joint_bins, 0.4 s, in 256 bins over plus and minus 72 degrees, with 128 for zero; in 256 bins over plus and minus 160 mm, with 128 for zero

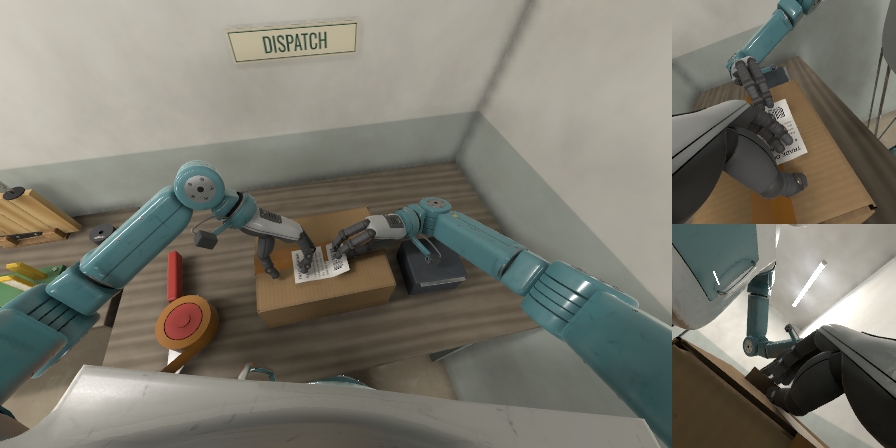R joints 48 18 -66 54 -29 84 69, 378 14 138, -36 79 -49, -21 45 87, 13, tips 15 33 123, 21 61 126, 5 61 125. L joints 29 37 -34 114 77 -84 -11, 336 117 134, -38 -10 -92, -39 92 6, 40, tips 15 -19 124, 24 -74 125, 6 -73 125. Torso joints 378. Base. Head 5 54. Camera 117 6 604, 58 5 -81, 8 -100 0

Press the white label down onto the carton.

125 140 133 138 132 125 129 52 129 127 129 128 128 128 127 129 128 128 129 129 129 129 128 128 113 128 128 128 128 128 128 128 128 128 128 128 128 128 128 128
